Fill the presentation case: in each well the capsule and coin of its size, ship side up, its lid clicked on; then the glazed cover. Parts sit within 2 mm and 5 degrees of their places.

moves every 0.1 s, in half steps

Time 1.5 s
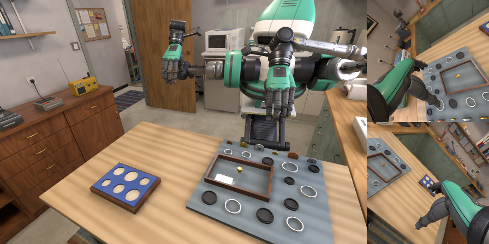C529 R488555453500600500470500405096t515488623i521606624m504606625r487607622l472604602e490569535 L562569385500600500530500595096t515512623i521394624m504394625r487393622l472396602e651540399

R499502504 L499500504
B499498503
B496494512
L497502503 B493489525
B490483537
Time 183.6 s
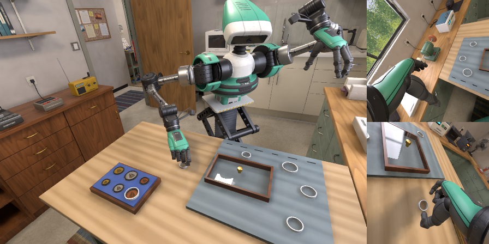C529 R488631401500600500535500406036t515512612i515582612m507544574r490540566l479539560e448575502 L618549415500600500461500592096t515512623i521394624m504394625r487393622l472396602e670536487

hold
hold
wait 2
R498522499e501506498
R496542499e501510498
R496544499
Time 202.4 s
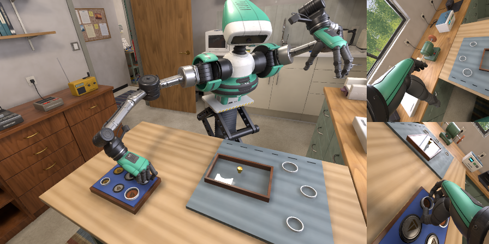C529 R451629376502600502596499471021t517522607i517570608m507545566r490542559l478540554e455567454 L618549415500600500461500592096t515512623i521394624m504394625r487393622l472396602e670536487

R500514500
R500514500
R499516502
R499518502t500503498
R499522502i501495499m500500499r500501499l501501499
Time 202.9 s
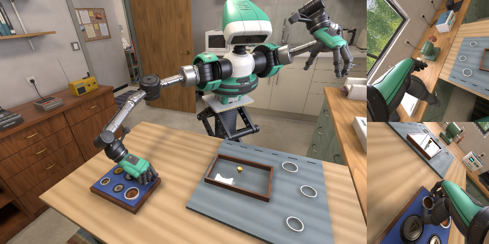C529 R451631376502600502596498470021t517521607i517570606m507545566r490542559l478540554e456566453 L618549415500600500461500592096t515512623i521394624m504394625r487393622l472396602e670535487

Rt500504499i501494500m500500498r499501498
R498514499t500505499l500501498
R500504500i501493499m500500498r500501498
R500494500t499506499i501492498
R500492500l500500499
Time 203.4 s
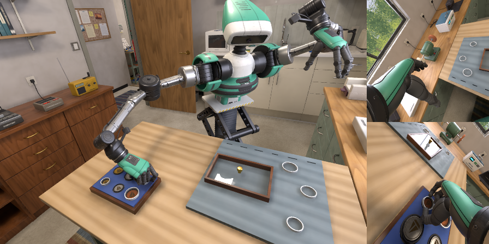C529 R451631376502600502596499471021t517521607i517570608m507545564r490543557l478542552e455567454 L618549415500600500461500592096t515512623i521394624m504394625r487393622l472396602e670536487

R500492500m500500499
R500494500
hold
hold
hold
hold
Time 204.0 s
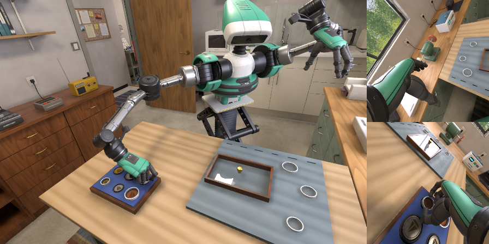C529 R451630376502600502596499471021t516521607i517570608m507545563r490543556l478542551e455567454 L618549415500600500461500592096t515512623i521394624m504394625r487393622l472396602e670535487

hold
R500506500t500503499i500496499
R500510500t501500500i500499500
R500510500t500499500i500501500
R500502500t499498500i500502500
R499480498t499497500i500503500
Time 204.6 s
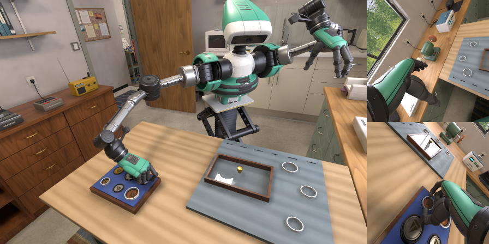C529 R451631376502600502596499471022t517520607i517571608m507545563r490543556l478542551e455567454 L618549415500600500461500592096t515512623i521394624m504394625r487393622l472396602e670536487

R506458495t498497500i500503500
R533458489500506500500t498492504i498509503m500499504r500498503l500499503
R563468479500512500500i498509505m500498507r500499504
R586484469500516500500m500498507r500500504l501498506
R600496465498518501500t500499501m499500506r500499503
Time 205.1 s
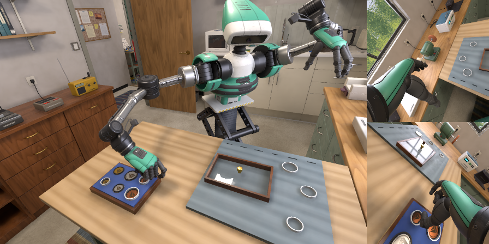C529 R463622372502600502593499464035t515512611i515581612m507543569r490542560l478540555e454566457 L618549415500600500461500592096t515512623i521394624m504394625r487393622l472396602e670535487

R604502464498520501500m499501505r500499502l500500503
R603502464498520499500m500501503r500500502l500500502
R603502464498520499500r500500502
R604502464498520499500m500500501
R604502464498520499500r500500502l501500501
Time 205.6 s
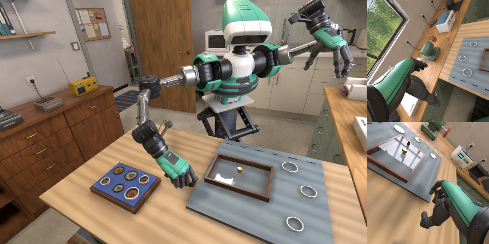C529 R490622362501600501585500447036t515512612i515582613m506543574r490541564l478539559e456565453 L618549415500600500461500592096t515512623i521394624m504394625r487393622l472396602e670535487

R605504462500518500500r500500502
R603506462500518500500
R603506464498520499500r500499501
R603506464498520499500
R604506464498520499500e546480449
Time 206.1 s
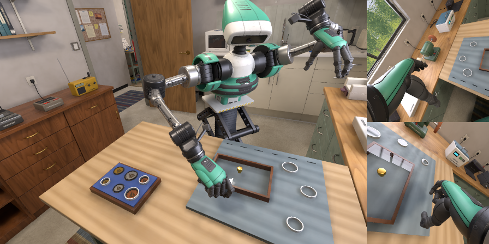C529 R517622351501600501574500433036t515512612i515582613m506543574r490541566l479539559e464562441 L618549415500600500461500592096t515512623i521394624m504394625r487393622l472396602e670535487

R604508464498520501500
R603506464498520501500
R601508463499518502500
R601508463498518501500
R601510463498520501500e585482454
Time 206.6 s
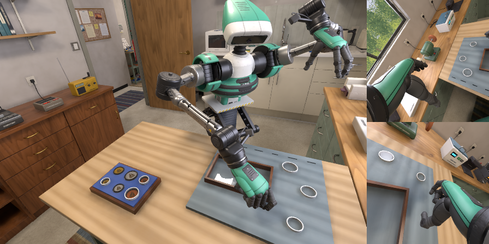C529 R545623342501600501562500421036t515512612i515582613m506543574r490540566l479539559e482557427 L618549415500600500461500592096t515512623i521394624m504394625r487393622l472396602e670536487

R601512463498520499500e594482457
R594512465498518499500e594490463
R580514469499516502500e588502472
R559516476498512501500
R541516483498510501500
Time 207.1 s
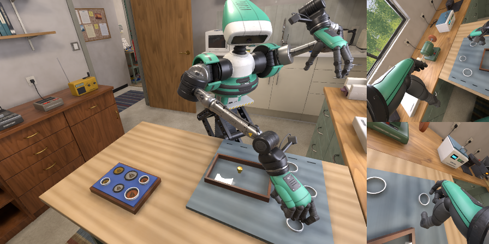C529 R568626333501600501549500413036t515512612i515582613m506543574r490540566l479539559e504557418 L618549415500600500461500592096t515512623i521394624m504394625r487393622l472396602e670535487

R522512490
R509506497
hold
hold
hold
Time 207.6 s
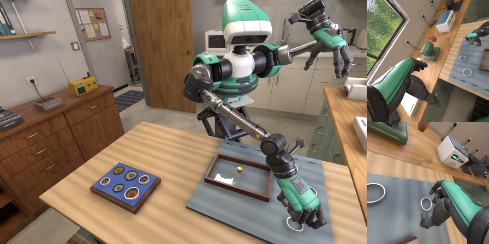C529 R571627332500600500547500412036t515512612i515582613m506543574r490540566l479539559e508557417 L618549415500600500461500592096t515512623i521394624m504394625r487393622l472396602e670535487

R498522493
R496540486
R496542486
R497530489
R498516493
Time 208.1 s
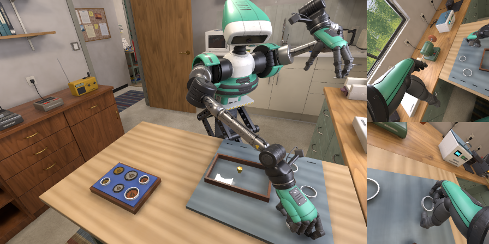C529 R570635329500600500547500412035t515512611i515581612m506543574r490540566l479539559e511563416 L618549415500600500461500592096t515512623i521394624m504394625r487393622l472396602e670536487

hold
hold
hold
R498504501t501503496i500498496
R496500501t501505495i501496495
R498500499i501495496
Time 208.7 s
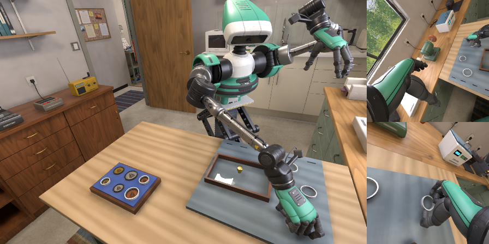C529 R569635329500600500547500412030t516516607i516578608m506543574r490540566l479539559e511563416 L618549415500600500461500592096t515512623i521394624m504394625r487393622l472396602e670536487

Rt501505498i501496499
Rt501505500i501495500
R500502500t501505500i501495500
Ri500495500
Rt500498500i500499500
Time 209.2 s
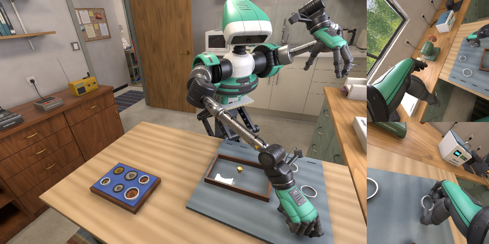C529 R569635329500600500547500412023t517520607i517572608m506543574r490540566l479539559e511563416 L618549415500600500461500592096t515512623i521394624m504394625r487393622l472396602e670535487

Rt499501499i500497499m500500499r500500499l500500499
R498500501t500503498i501496498m500500497r500500497l500500497
R491484503t500503499i500497499
R475464507t501505499i501495499m500500497r500500497l500500497
R445458515t500505499i501494498m500500497r500500497e440462513
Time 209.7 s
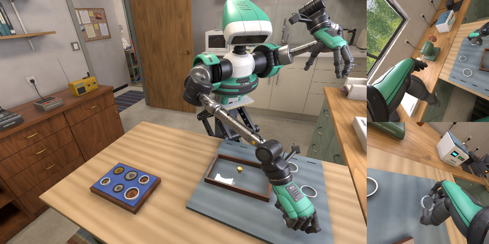C529 R566630330500600500547500412023t517520607i517572608m506543571r491540562l479539556e508561417 L618549415500600500461499592096t515512623i521394624m504394625r487393622l472396602e670536487

R415466525t500506499i501493498m500500497l501501498
R400474529t500507498i501492497m500500497r500500497l501501498
R393482531
R393488531i501492498m500500497r499501497l500500498
R393490531
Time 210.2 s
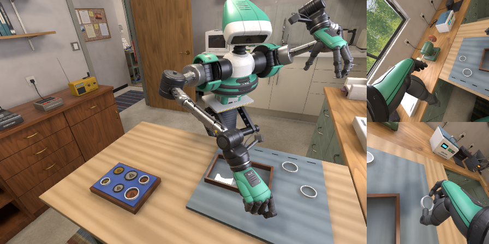C529 R539624338500600499547499412023t517520607i517572608m506544566r490541558l479540553e484556426 L618549415500600500461500592096t515512623i521394624m504394625r487393622l472396602e670536487

R391492530m500500497l500501498
R391494530
R391496530m500501498r500501499l500501499
R391498528
R391500528
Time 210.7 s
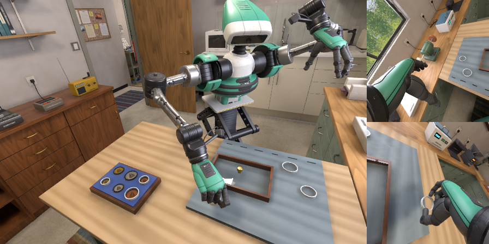C529 R510622346500600499547499412023t517520607i517572608m506544563r490542557l478542551e464560441 L618549415500600500461500592096t515512623i521394624m504394625r487393622l472396602e670536487

R393498529r500501499
R393500531
R393502531
R393504531
R393504529502502501500
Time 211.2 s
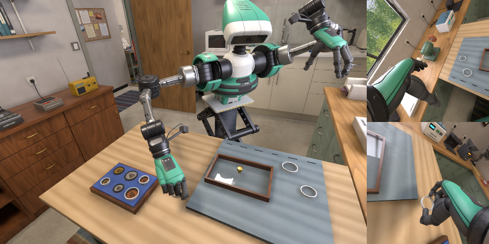C529 R481622354500600500547500412023t517520607i517572608m506545563r490543556l478542551e454566456 L618549415500600500461500592096t515512623i521394624m504394625r487393622l472396602e670536487

R391504528
R391504528e487516536
R391508530e489518530
R393508529e493516523
R393510529
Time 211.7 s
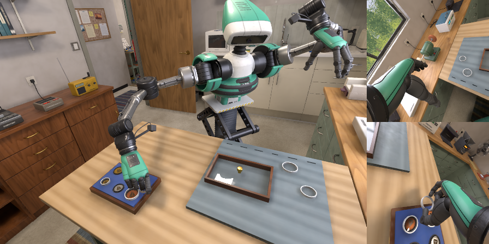C529 R455623362500600500547500412023t517520607i517572608m506545563r490543556l478542551e451570464 L618549415500600500461500592096t515512623i521394624m504394625r487393622l472396602e670536487

R395510529
R402514527
R414516522
R432518517
R452518513
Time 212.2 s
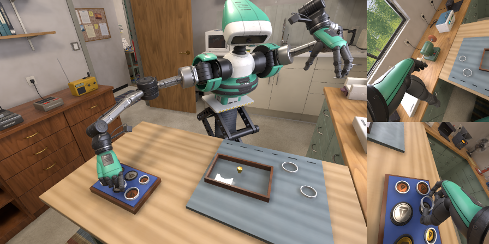C529 R431626368501600500547499412023t517520607i517572608m506545563r490543556l478542551e451570464 L618549415500600500461500592096t515512623i521394624m504394625r487393622l472396602e670536487

R475512507
hold
R500502500499500502500
hold
hold
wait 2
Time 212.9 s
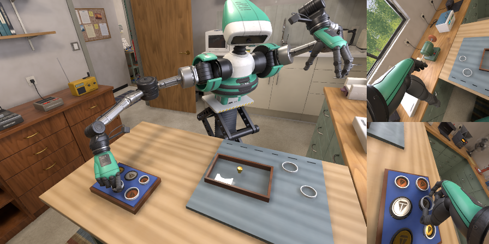C529 R428628369500600500547500412023t517520607i517572608m506545563r490543556l478542551e451570463 L618549415500600500461500592096t515512623i521394624m504394625r487393622l472396602e670536487

R500504500
hold
hold
R502502499
hold
R500502500
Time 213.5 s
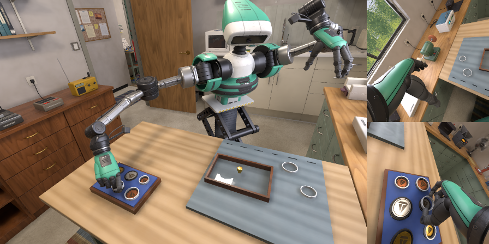C529 R428628369500600500547500412023t517520607i517572608m506545563r490543556l478542551e451570463 L618549415500600500461500592096t515512623i521394624m504394625r487393622l472396602e670536487

hold
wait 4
R500510500504500493500
R498514499505500489500
R496514499502500492500
R498514499
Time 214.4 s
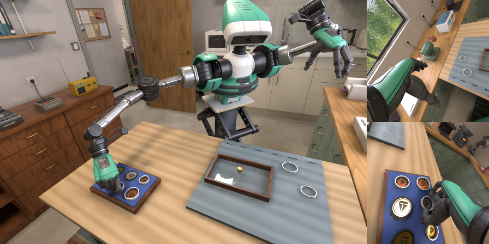C529 R428630369505600502547499412023t517520607i517572608m506545563r490543556l478542551e453569459 L618549415500600500461500592096t515512623i521394624m504394625r487393622l472396602e670536487

R500514500
R499518502
R499522502
R500524500
R500522500
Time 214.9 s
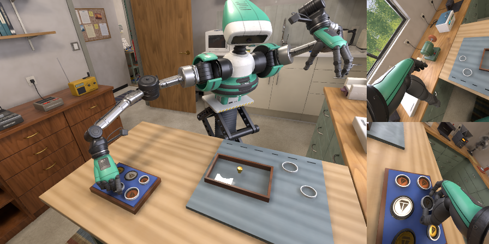C529 R428631369506600501547498412024t517520606i517572607m506545563r490543556l478542551e453568458 L618549415500600500461500592096t515512623i521394624m504394625r487393622l472396602e670536487

hold
R500510500
R500502500
R500498500
R500496500
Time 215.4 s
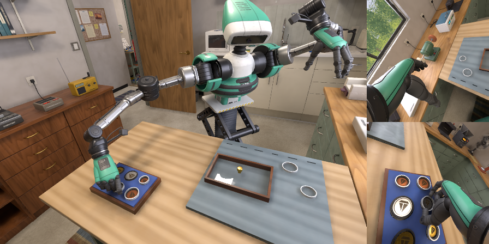C529 R428631369505600502547499412023t517520607i517571608m506545563r490543556l478542551e453569459 L618549415500600500461500592096t515512623i521394624m504394625r487393622l472396602e670536487

hold
hold
hold
hold
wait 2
R500504500t500505499i501494498
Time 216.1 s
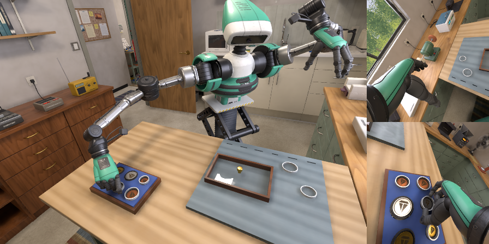C529 R428630369505600502547499412023t517520607i517572608m506545563r490543556l478542551e453569459 L618549415500600500461500592096t515512623i521394624m504394625r487393622l472396602e670536487

R500506500t500502499i500498499
R500506500t500499500i500501500
R500500500t500498500i500502500
R500478500t499497500i500503500
R506456500t499496500i499506500m500499503r500499502l500499501
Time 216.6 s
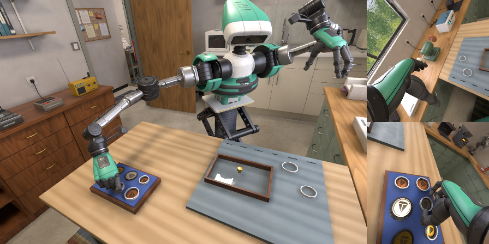C529 R429627369505600502547499412027t517517607i517574608m506544563r490543556l478542551e453569459 L618549415500600500461500592096t515512623i521394624m504394625r487393622l472396602e670536487

R537458503t498491508i498510507m500500506r500497503l500499504
R571470506t499493507i499507506m500499507r500498506l500499503e480508553
R595484509i499505505m500500506r500499504l501499505
R607494511499500502500t500499501m500500505r500500503l501499504
R613500513i500501501r500500502l501499504
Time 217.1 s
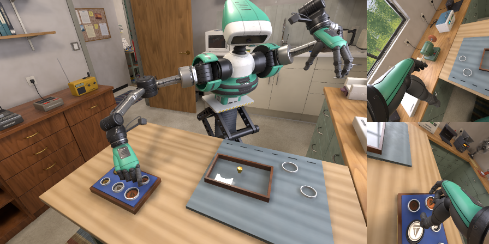C529 R450621371504600502547500412039t515510614i515584615m506544573r490540562l479539558e449571471 L618549415500600500461500592096t515512623i521394624m504394625r487393622l472396602e670536487

R613502513m500500502r500500502l500500502
R613502513r500500502
R613502513r500500502l500500501e502502509
R613502513498500499500r500500502
R612502510
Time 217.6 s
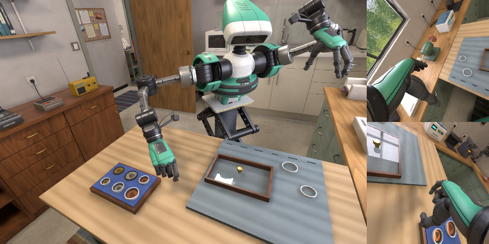C529 R480621374503600501546499411039t515510614i515584615m506544574r490540566l479539560e448571476 L618549415500600500461500592096t515512623i521394624m504394625r487393622l472396602e670536487

R611504512
R613504513
R613504513
R611502512500498500500
R611502512
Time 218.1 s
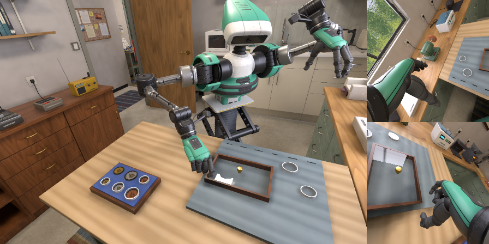C529 R510622376502600501547500412039t515510614i515584615m506544574r490540566l479539560e449567468 L618549415500600500461500592096t515512623i521394624m504394625r487393622l472396602e670536487

R611504512
R611506512500500500500
R611506512
R611504512
R611504512e545488426
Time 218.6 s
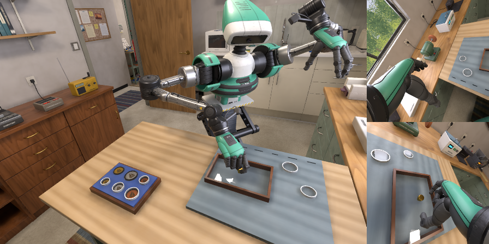C529 R540622379502600501547500412039t515510614i515584615m506544574r490540566l479539560e457565451 L618549415500600500461500592096t515512623i521394624m504394625r487393622l472396602e670536487

R611506512499500502500e554484424
R609506512e565480423
R609508512e572486427
R609506512e581490432
R611508512e588492436
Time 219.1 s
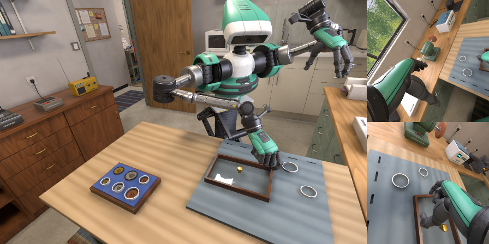C529 R569624382501600501547500412039t515510614i515584615m506544574r490540566l479539560e475562431 L618549415500600500461500592096t515512623i521394624m504394625r487393622l472396602e670535487

R609510513e587494445
R599512511499500502500e587498453
R589510508e582498464
R571514508
R550514507
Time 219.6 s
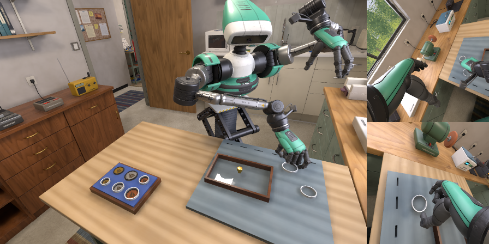C529 R593626384500600501547501412039t515510614i515584615m506544574r490540566l479539560e497561420 L618549415500600500461500592096t515512623i521394624m504394625r487393622l472396602e670535487

R524512505
hold
R500502500
hold
hold
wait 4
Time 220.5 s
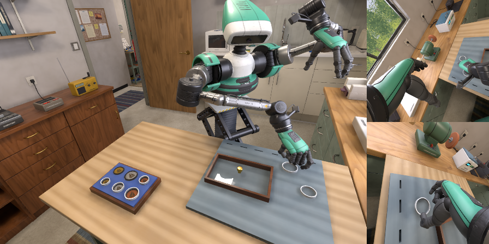C529 R595627384500600500547500412039t515510614i515584615m506544574r490540566l479539560e500562419 L618549415500600500461500592096t515512623i521394624m504394625r487393622l472396602e670535487

R498520501
R497538503
R497540503
R498528501
R499516502
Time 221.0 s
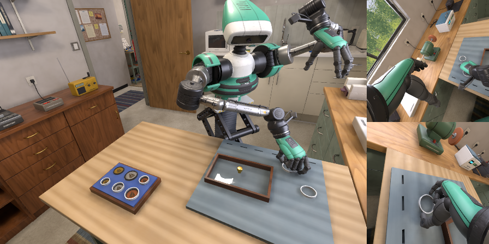C529 R594634384500600500547500412039t515510614i515584615m506544574r490540566l479539560e500565419 L618549415500600500461500592096t515512623i521394624m504394625r487393622l472396602e670536487

hold
hold
hold
Rt501505493i501495493
R499502502
R500502500t501505494i501495494
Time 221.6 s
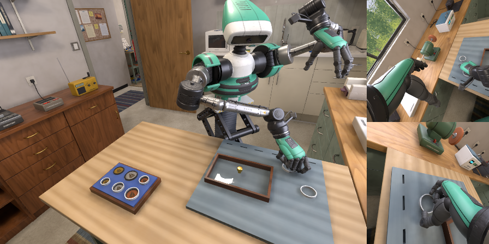C529 R594635385500600500547500412033t516514609i516579610m506544574r490540566l479539560e500566419 L618549415500600500461500592096t515512623i521394624m504394625r487393622l472396602e670536487

R500504500t500504498i500495498
Rt500505499i500495499
R500500500t500501500i500499500
R498480499t500504499i501496499m500500499r500501499l500500499e496482501
R494458500t500506499i501494498m500500497r500500497l501500497
R469448499t500507499i501493498
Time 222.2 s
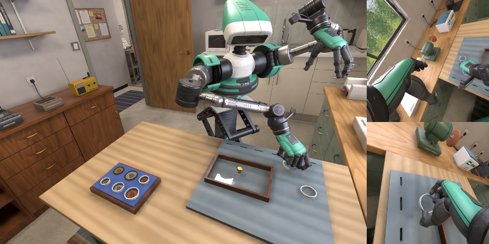C529 R593629385500600500547500412030t516516607i516578608m506544572r490540564l479539558e499563419 L618549415500600500461500592096t515512623i521394624m504394625r487393622l472396602e670536487

R439450501m500500497r500500497l501501497
R413464499m500500497r500500497l501500498
R400478500m500500497r500500497l500500498
R394486498500500500500m500500497r500500497l500500498e406496556
R394490498
